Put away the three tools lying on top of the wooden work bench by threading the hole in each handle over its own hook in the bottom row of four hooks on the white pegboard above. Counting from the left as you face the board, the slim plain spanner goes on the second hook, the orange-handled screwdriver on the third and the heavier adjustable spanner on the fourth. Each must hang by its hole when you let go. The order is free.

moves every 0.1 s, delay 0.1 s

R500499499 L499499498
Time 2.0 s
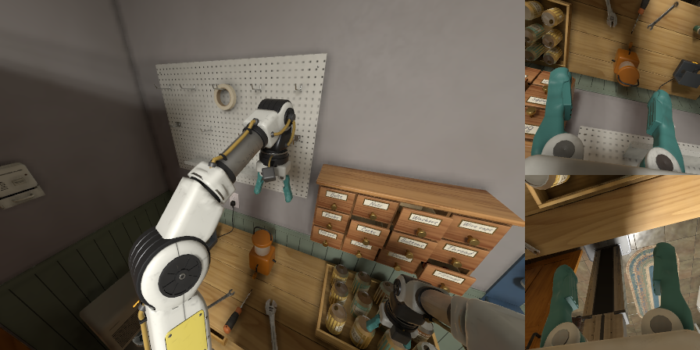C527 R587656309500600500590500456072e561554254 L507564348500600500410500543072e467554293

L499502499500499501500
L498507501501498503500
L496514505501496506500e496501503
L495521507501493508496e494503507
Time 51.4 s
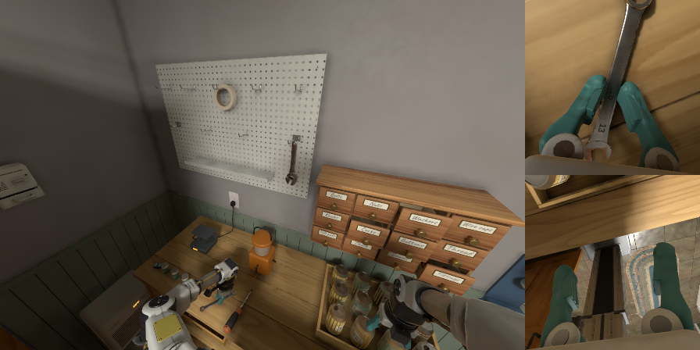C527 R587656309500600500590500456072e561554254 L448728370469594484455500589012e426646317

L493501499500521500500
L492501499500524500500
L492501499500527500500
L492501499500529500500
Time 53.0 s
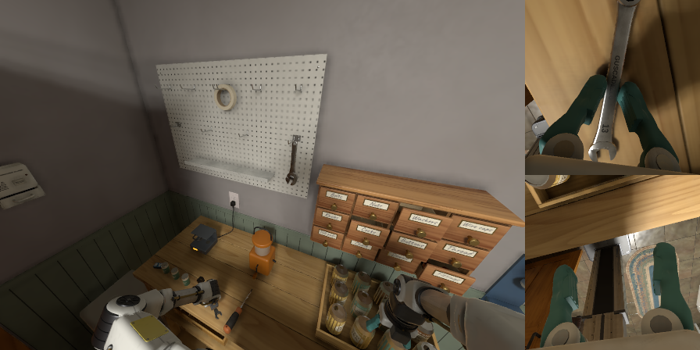C527 R588656309500600500590500456072e562554254 L440728369484594530588500548012e413627307

L498501496500529500500e498487498
L499500496500529500500e499485500
L499500497500529500500e503484506
L499501496500529500500
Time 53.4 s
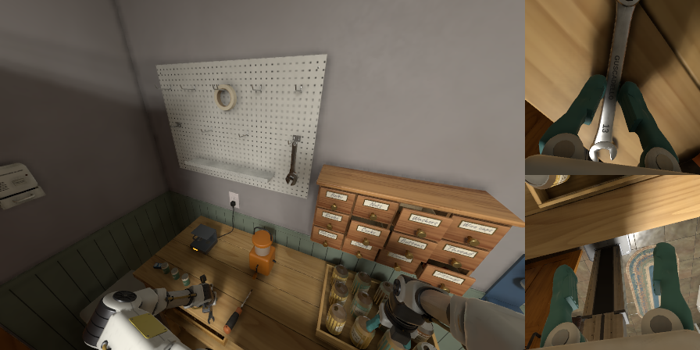C527 R588656309500600500590500456072e562554254 L439727367499594534600500504012e412619307

L499501496500528500500
L499501496499526500500
L499501497499523500500
L498501498500520500500
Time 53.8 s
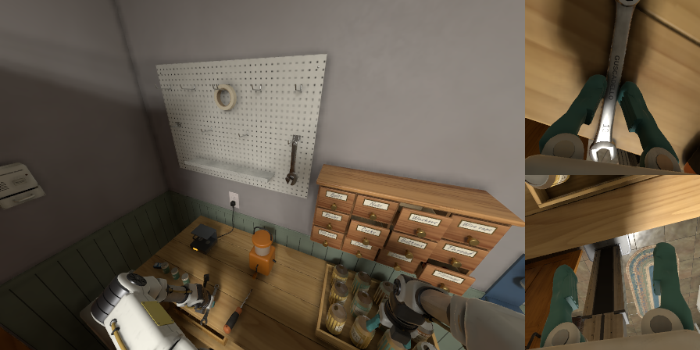C527 R588656309500600500590500456072e562554254 L439728366510594532596500471012e415613312

L498501499500517500500
L499501499500512500500
L500501499500508500500
hold
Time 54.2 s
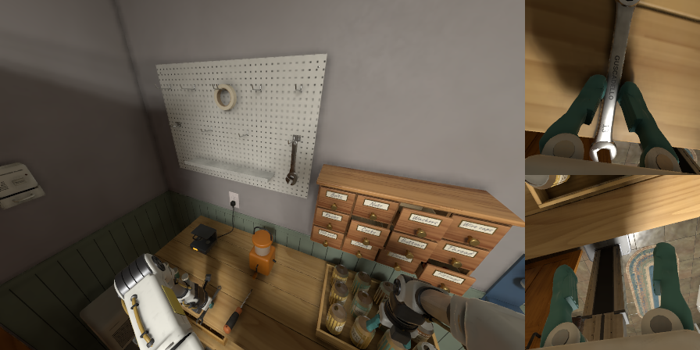C527 R588656309500600500590500456072e562554254 L438728366517594530587500450012e424606321

L501500499500502501500
hold
L501501500500500500500
hold
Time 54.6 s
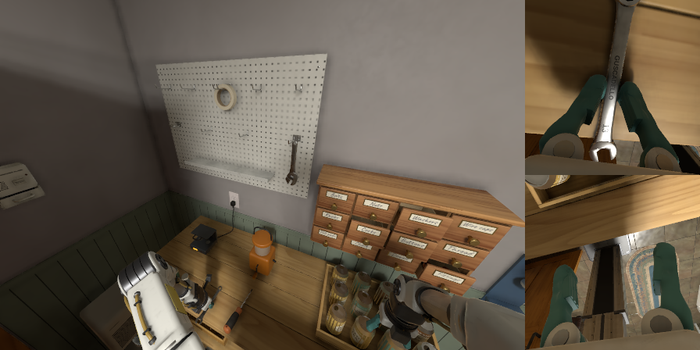C527 R588656309500600500590500456072e562554254 L439728366518594529586500449012e425606322

hold
hold
L499500496
L497500492
L495500488
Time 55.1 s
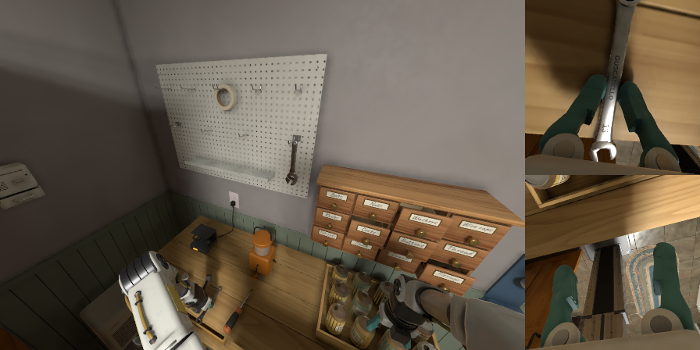C527 R588656309500600500590500456072e562554254 L438728365518594529586500449012e424606321

L494500485
L494501484
L494501485500500500496
L494501487
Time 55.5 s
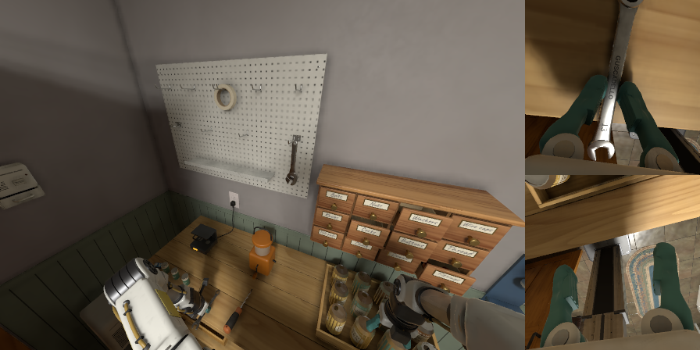C527 R588656309500600500590500456072e562554254 L436727360518594529586500449011e420606317

L496501490500499500522
L499501493
hold
hold
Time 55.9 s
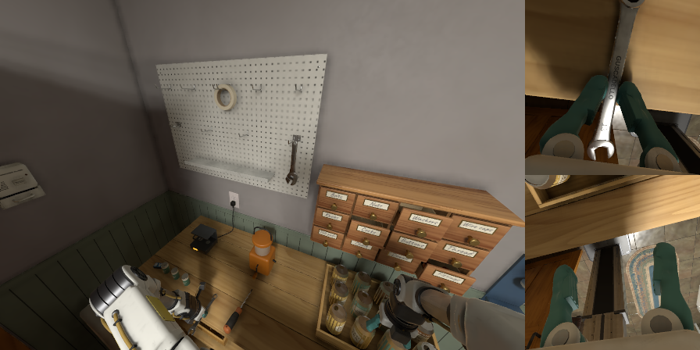C527 R588656309500600500590500456072e562554254 L434727357517594530586500449012e417606312

hold
hold
L503500498
L503496498
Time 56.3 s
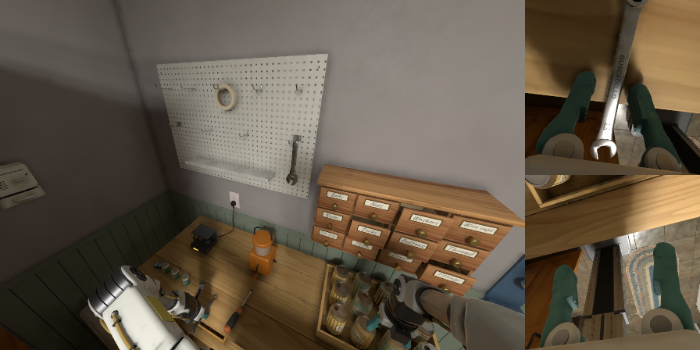C527 R588656309500600500590500456072e562554254 L434727356517594530586500449031e417606312

L503489498501500499500
L501481499505499497500
L500477498510498495500
L498478497515497492500
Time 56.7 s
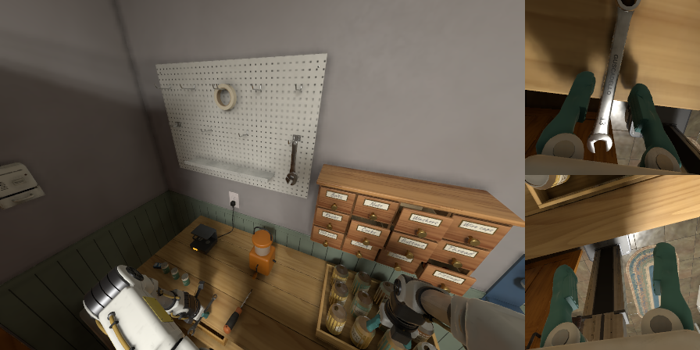C527 R588656309500600500590500456072e562554254 L434722356520592533587500450033e412604304

L497481498519496490500
L498483499520495490500
L499484499519496491500
L499487499515497492500
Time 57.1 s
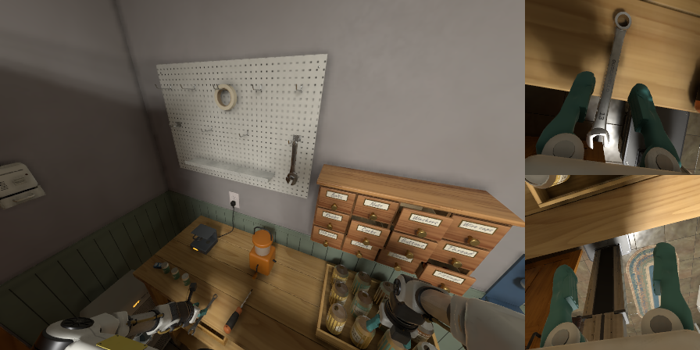C527 R588656309500600500590500456072e562554254 L434716356527580553589500454033e405611284

L499491499511498494500
L500495500
hold
hold
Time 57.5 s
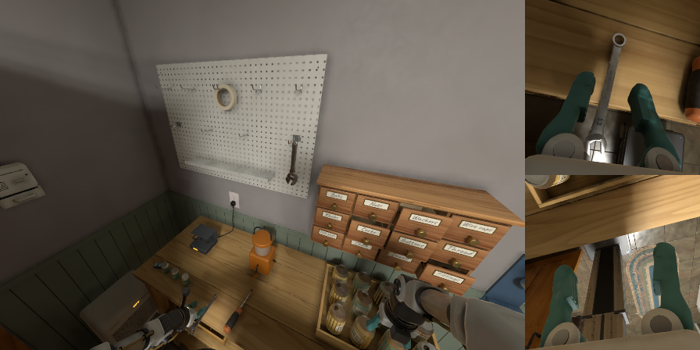C527 R588656309500600500590500456072e562554254 L433712356531569566590500457033e404618271

L501499499
hold
L500502497
L499506495
L497513491501502500500
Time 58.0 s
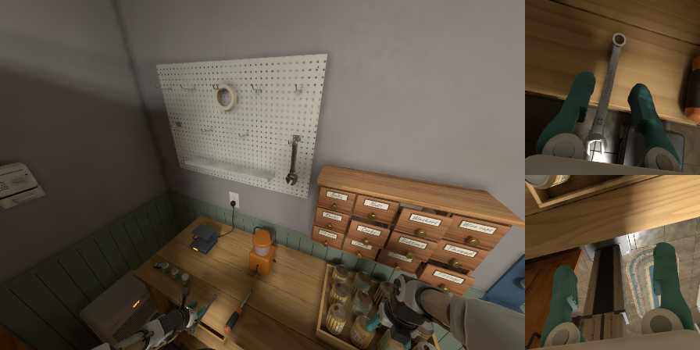C527 R588656309500600500590500456072e562554254 L432713355532569566590500457033e404619271

L495520487501503500500
L495523486500503500500
L497521489500502500500
L499518493
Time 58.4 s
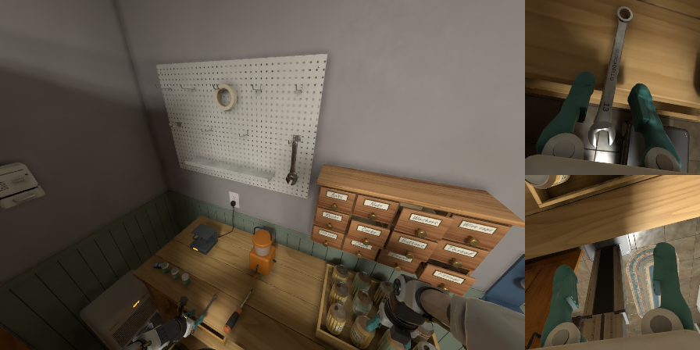C527 R588656309500600500590500456072e562554254 L430722350534568565588500453033e404623271

L500515497
L501512499
L501510500
L501507500
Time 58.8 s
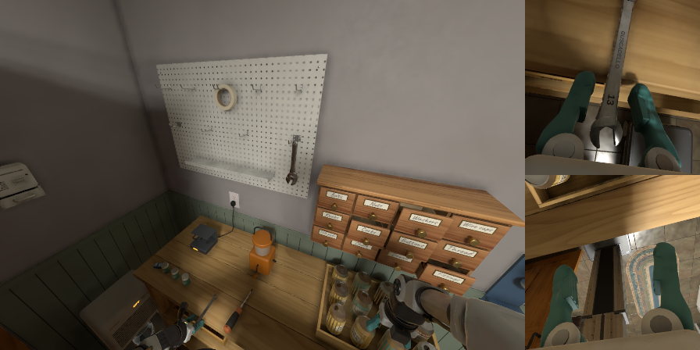C527 R588656309500600500590500456072e562554254 L430727350534568565588500453033e405627272

hold
hold
L501498499500500500468
hold
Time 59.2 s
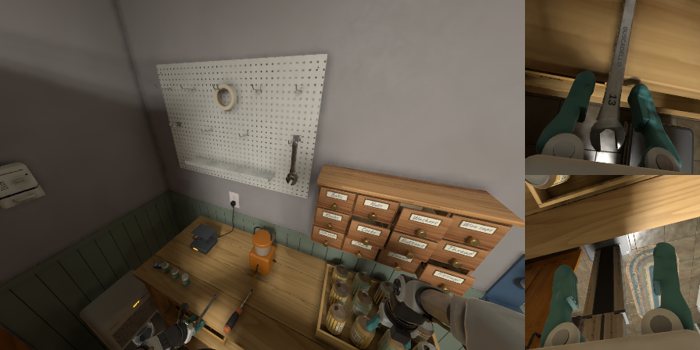C527 R588656309500600500590500456072e562554254 L430729350534568565588500453033e405629272

hold
hold
hold
hold
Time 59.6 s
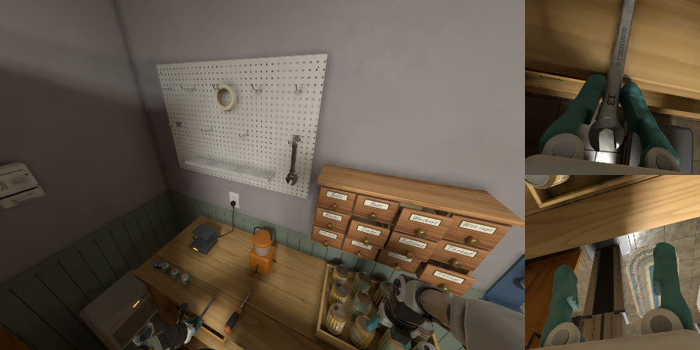C527 R588656309500600500590500456072e562554254 L430729350534568565588500453014e405629272

hold
hold
hold
L501499500
hold
L501499500
L501499500
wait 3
R501498499 L501497499
R501492499e500493500 L501492499e500492501
R501484499e500484500 L500484499e500484502
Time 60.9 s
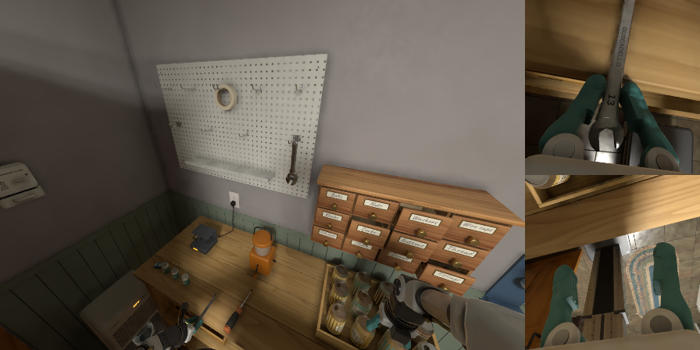C527 R588656309500600500590500456072e562554254 L431728350534568565588500453014e405629272

R501477499e500478500 L500477499e500477501
R501473499e499476498 L501471499e499473499
R501474499e499477498 L501472499e500474499
R501475499e499477499 L501474499e500475500
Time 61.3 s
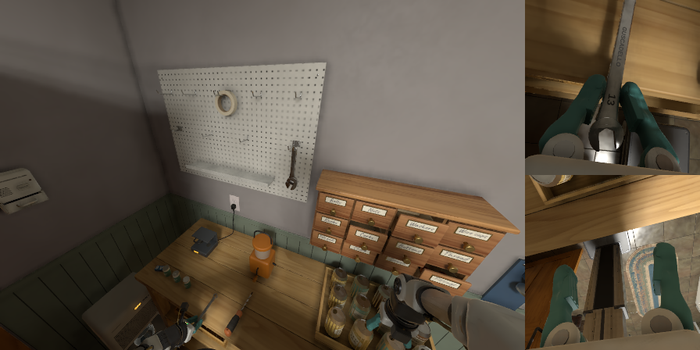C527 R588655309500600500590500456072e562554253 L431728350534568565588500453014e405628273

R501478499e500478500 L501477499e500479500
R501479499e500478500 L501478500e500479500
R501479499e500479500 L501478500e500479500
R501479499e500479500 L501478499e500479500
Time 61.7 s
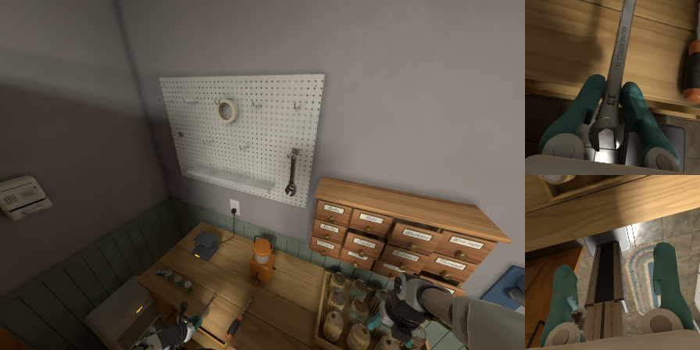C527 R588654309500600500590500456072e561553253 L430727350534568565588500453014e405626273

R502481499e501479501 L501480499e500481500
R502487498e502481504 L501486499e501486501
Le501495500
hold
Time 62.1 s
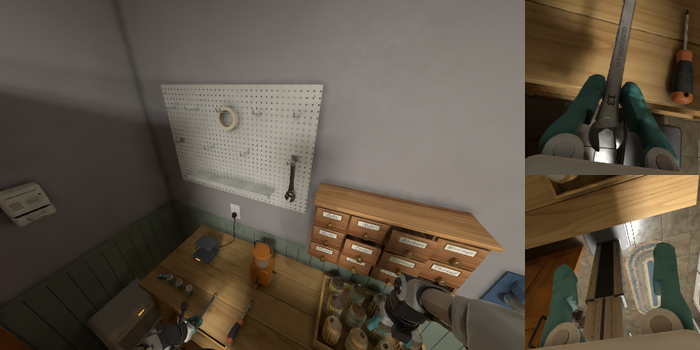C527 R588656309500600500590500456072e562554255 L431729350535568565588500453014e405629273

hold
hold
hold
R501499499 L501493502501501500500
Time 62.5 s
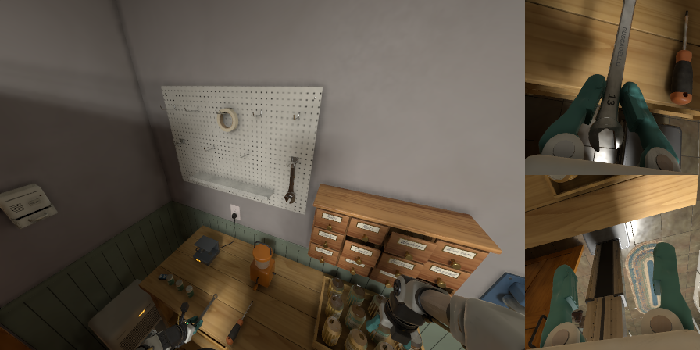C527 R588656309500600500590500456072e562554254 L430729350534568565588500453014e405629273

L502487506502501499500
L503479513502501499500
L503471518503501498500
L504462524504502498500
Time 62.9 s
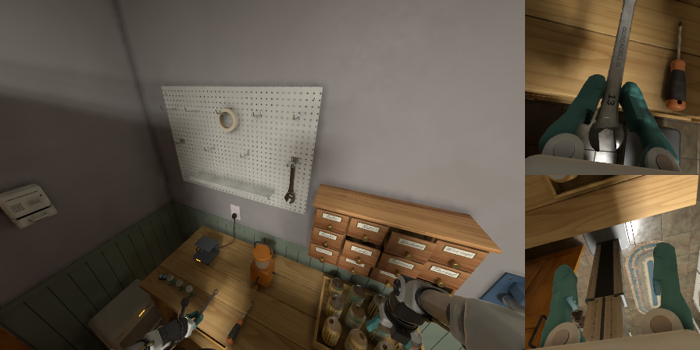C527 R588656309500600500590500456072e562554255 L431723354536566566588500452014e405626274

L505455528505502497500
L506450532506502498500
L506448533506503498500
L507448534507503499500
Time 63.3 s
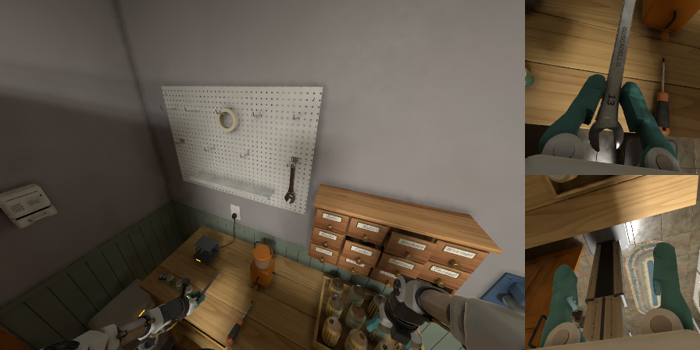C527 R588656309500600500590500456072e562554254 L433702368540560569586501449014e405612281

L508449536507503500500
L509449538508502500500
L508450538510501500500
L507451539512499499500
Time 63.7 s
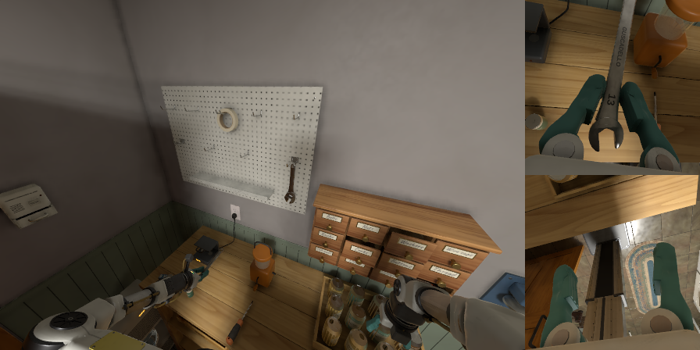C527 R588656309500600500590500456072e562554254 L436684382543554573584505447014e407604286

L506451540513497498500
L505450540515496497500
L503450540517495495500
L500449538518493494500
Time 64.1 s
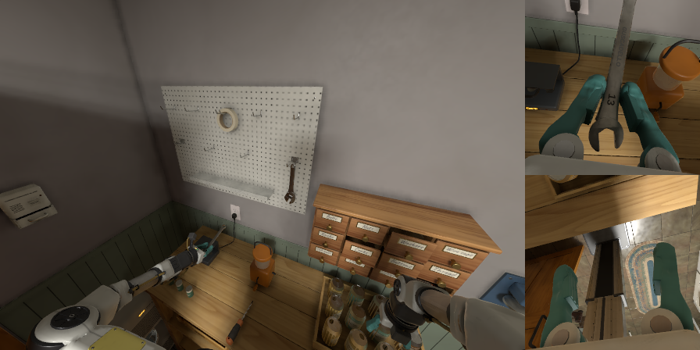C527 R588656309500600500590500456072e562554254 L439664399542538583586512451014e407604289

L498447538519492493500
L496446534519492492500
L496444532519493490500
L495443530519493489500
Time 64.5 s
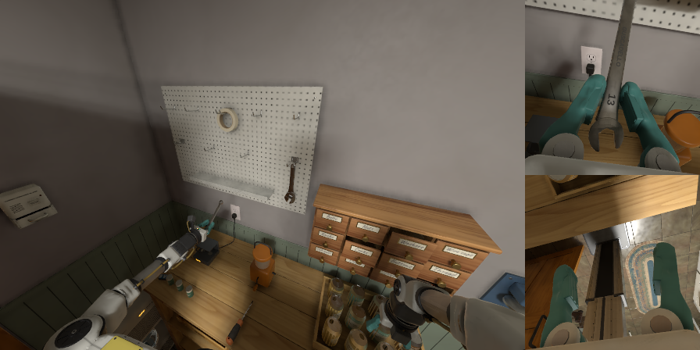C527 R588656309500600500590500456072e562554254 L438643415536511593592513463014e406618290

L495443528519494489500
L494442528518494489500
L495443527517494490500
L495444528516494490500
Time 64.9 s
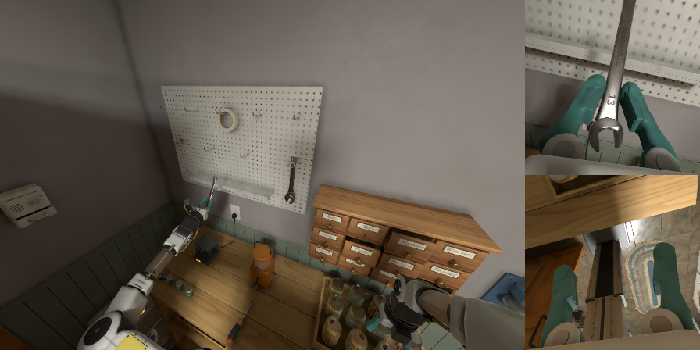C527 R588656309500600500590500456072e562554254 L437619427528483594596506472014e410631299

L495445529515493490500
L494449528513492490500
L493455526512492490500
L493464521510492491500
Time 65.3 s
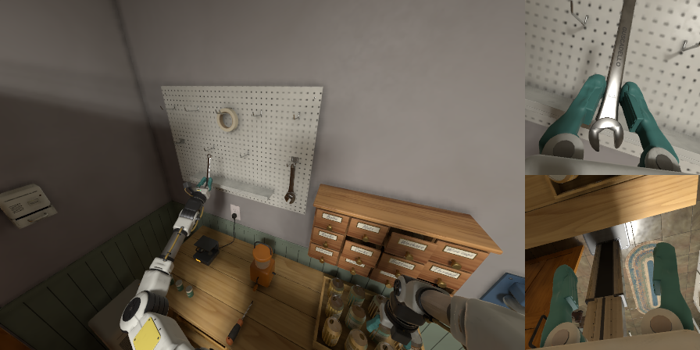C527 R588656309500600500590500456072e562554254 L435597440517462591598497481014e421637315

L494470517509493493500
L495479511506494495500
L497486507504496497500
L499494502502498498500
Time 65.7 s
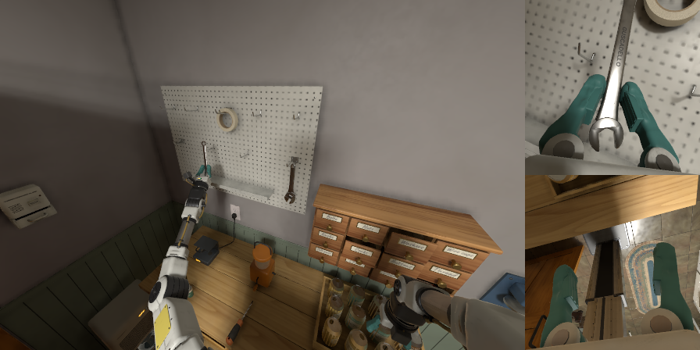C527 R588656309500600500590500456072e562554253 L433585447505451587599490489014e433635327

hold
hold
hold
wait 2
L501499497
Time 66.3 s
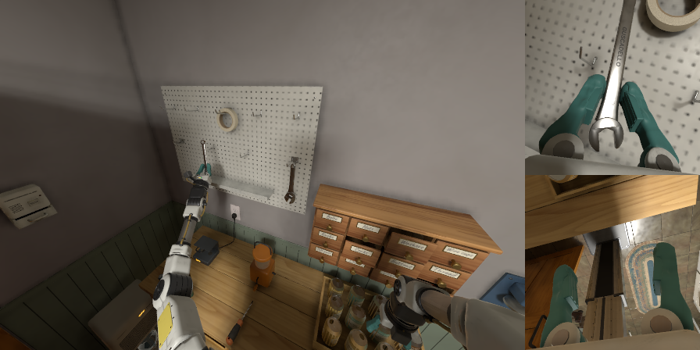C527 R588656309500600500590500456072e562554254 L433585447504450587599489489014e434635328

hold
hold
hold
L500496497498500500500
L500494498496500500500
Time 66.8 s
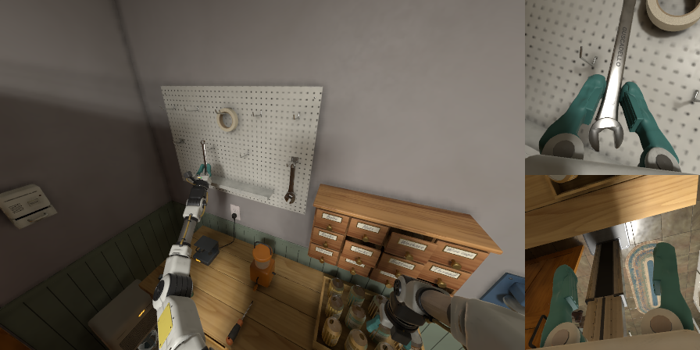C527 R588656309500600500590500456072e562554254 L432585447504450587599489489014e434636327

L499492498494500500500
L498490498492500501500
L497488498489500501500
L497486499486500501500
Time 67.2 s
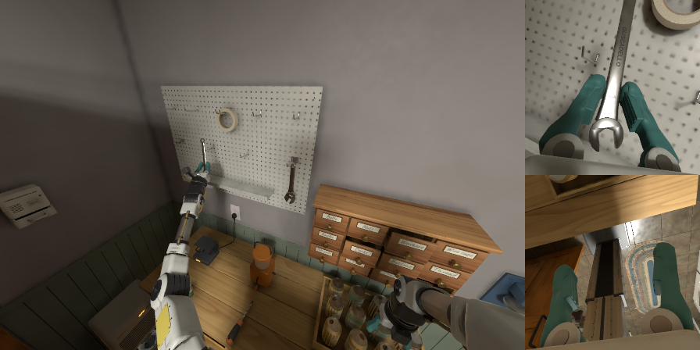C527 R588656309500600500590500456072e562554253 L431582447504459591599489490014e433634327

L497485501485500500500e493471501
L497485502484500500500e492461500
Re501501501 L498486504484500501500e496456499
L499488506485499501500e504458502
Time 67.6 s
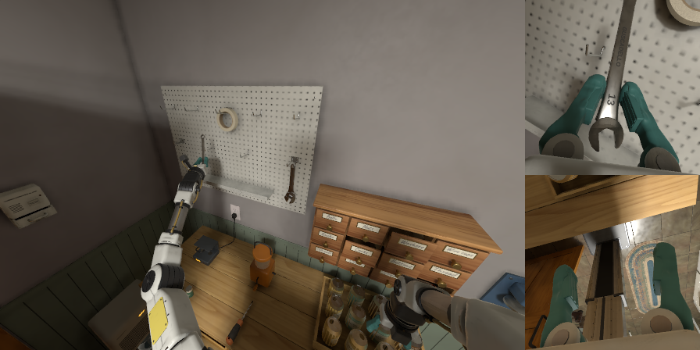C527 R588656309500600500590500456072e562554253 L430577449505480598599487493014e430623327

L500491507488499501500e512468506
L501492507490500500500
L502495506492500500500
L502496503495500500500
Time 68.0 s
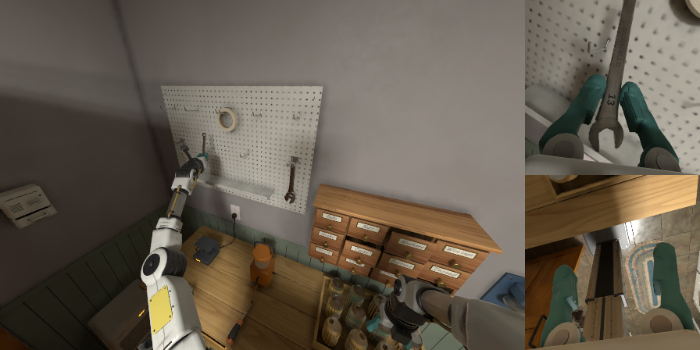C527 R588656309500600500590500456072e562554253 L430574453505497600599487495014e433609329

L501497500
L500497498499500500500
hold
hold
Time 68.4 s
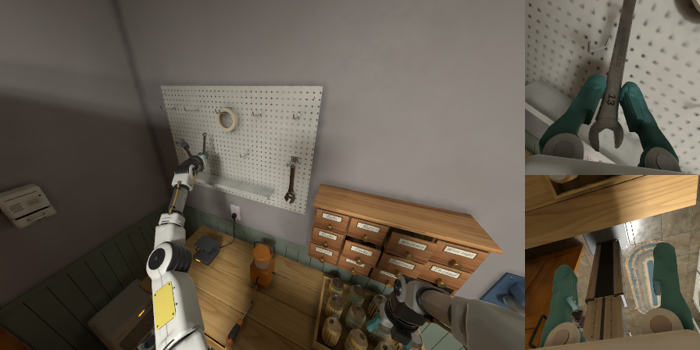C527 R588656309500600500590500456072e562554253 L430574454505501600599487495014e437606331

hold
L500502499
L498506499500499500500
L495511500499499499500
L494513501498499499500
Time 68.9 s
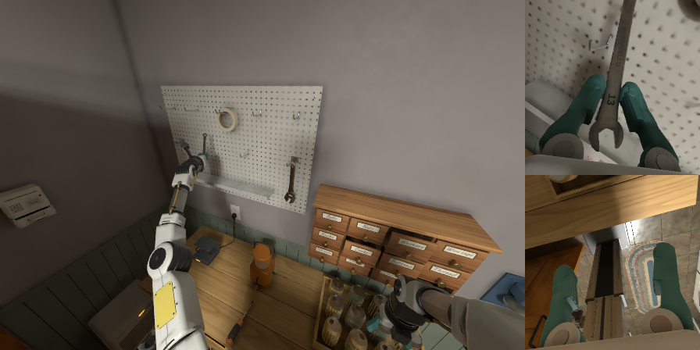C527 R588656309500600500590500456072e562554253 L429576454504501600599487496014e437606331

L493516502498498499500
L493517502497498499500
L492518502497498500500
L493517502498498500500
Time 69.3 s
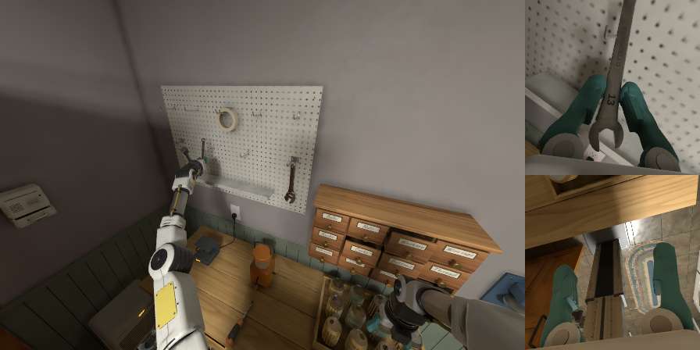C527 R588656309500600500590500456072e562554253 L426582456502504600599486499014e438608331

L496514501
L500511501499500499500
L502508501
L503505500500500500500
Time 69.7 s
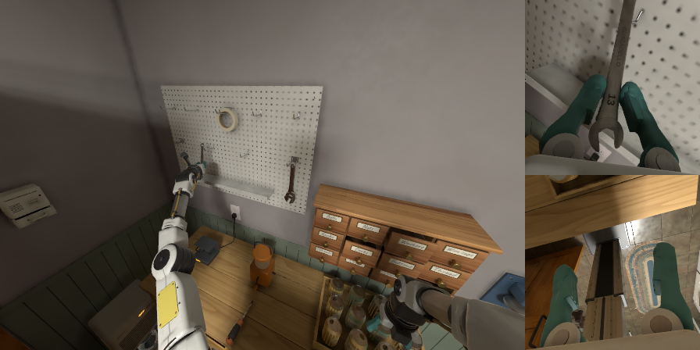C527 R588656309500600500590500456072e562554253 L424589458501507600599485500014e439610333

L502504500
L502504500
L502505500
L503506500
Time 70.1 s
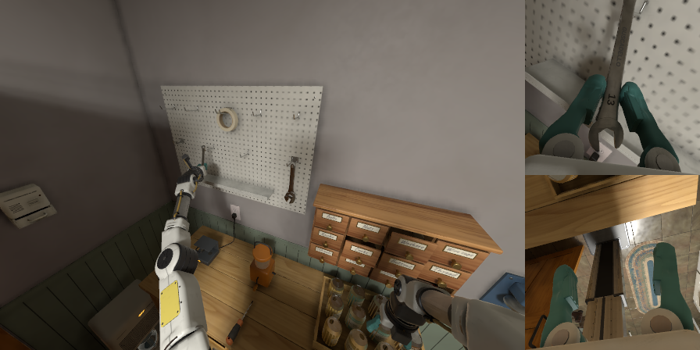C527 R588656309500600500590500456072e562554253 L425592459501507600599485501014e440611333

L504506501500499499500
L505506501501499498500
L506506502503499496500
L506506502505499495500
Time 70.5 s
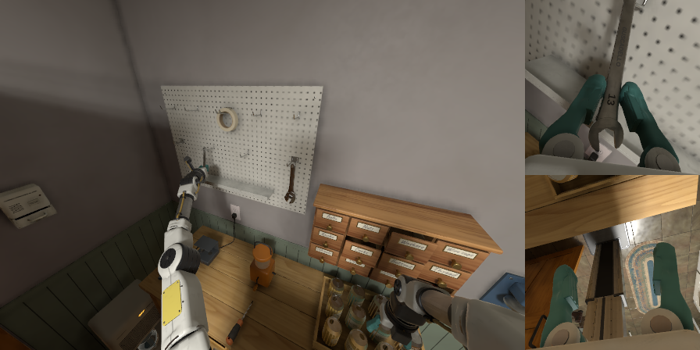C527 R588656309500600500590500456072e562554253 L426594460500507600599484501014e441611334

L506504502506499494500
L508503502506499492500
L509502503505499491500
L510500503504498491500
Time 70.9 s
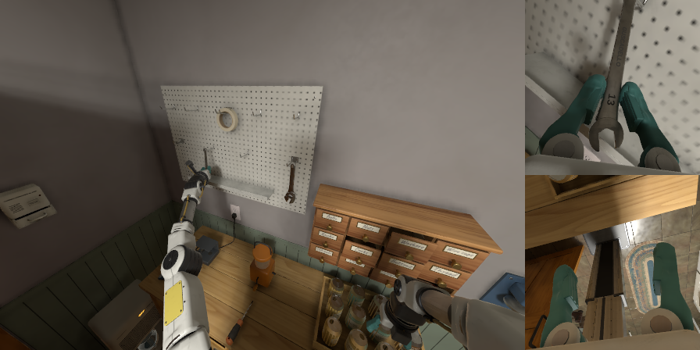C527 R588656309500600500590500456072e562554253 L428597462499500600597475501014e442615335

L510498502503498490500
L511497501502498490500
L510496499500498490500
L509496498499498491500
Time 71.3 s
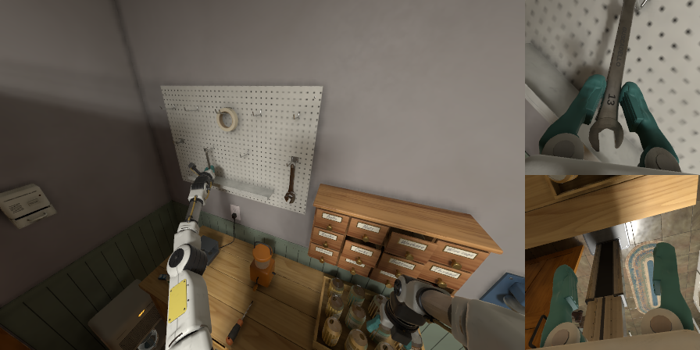C527 R588656308500600500590500456072e562554253 L432597465496496600592461502014e445615336

L506496497498498494500
L504496497499499496500
L502497497499499498500
hold
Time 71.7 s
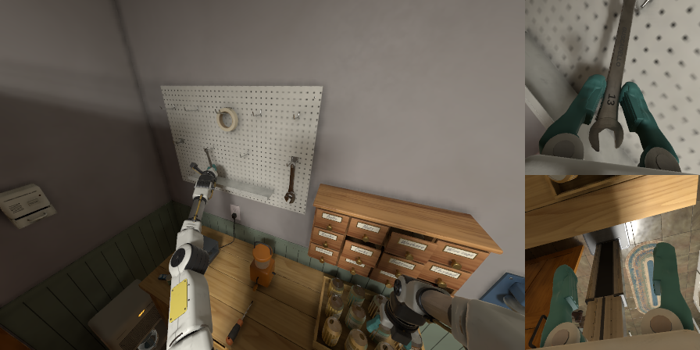C527 R588656309500600500590500456072e562554253 L434596465493499600588453505014e446615337

L501498497
hold
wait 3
L501498496
hold
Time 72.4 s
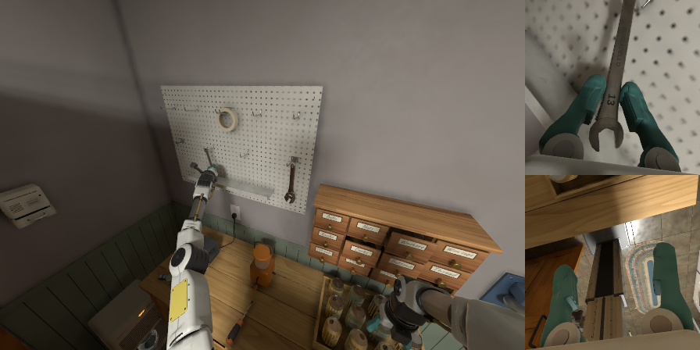C527 R588656309500600500590500456072e562554253 L434596465493499600588452506014e447615337

hold
hold
L502498497500500500534
hold
hold
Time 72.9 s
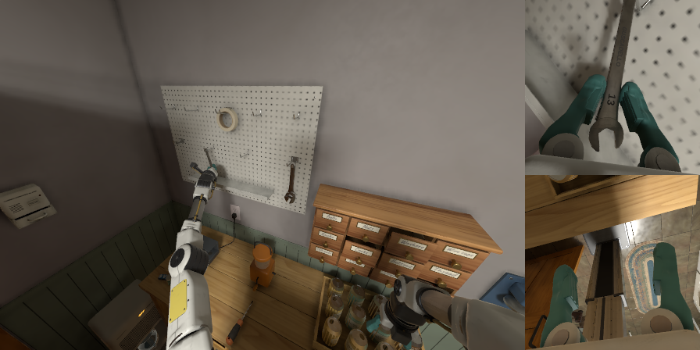C527 R588656309500600500590500456072e562554253 L434596464492499600588452506014e446615337

hold
hold
hold
hold
